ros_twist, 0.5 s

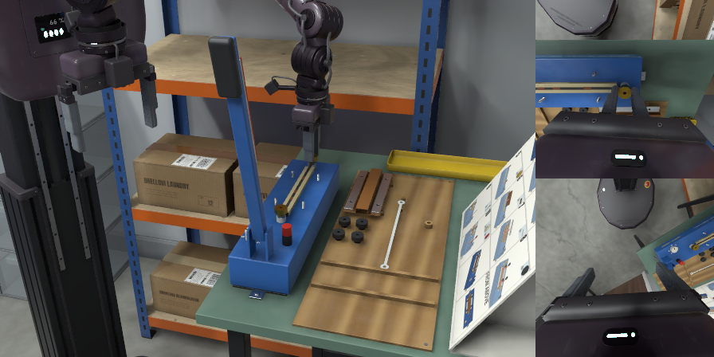R 267 -32 325, 0 0 -100, 0 100 0, 110. L 201 460 95, 0 0 -100, -39 92 0, 22. Base. Camera 1037 -448 676, -65 60 -46, 69 72 -3

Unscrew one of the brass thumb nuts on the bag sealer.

right_twist: {linear: {x: 0.000, y: 0.000, z: 0.000}, angular: {x: 0.00, y: 0.00, z: 0.00}}
right_gripper: {position: 0.110}
left_twist: {linear: {x: 0.000, y: -0.001, z: 0.000}, angular: {x: 0.00, y: 0.00, z: 1.16}}
left_gripper: {position: 0.033}
cmd_vel: {linear: {x: 0.000, y: 0.000}, angular: {z: 0.000}}
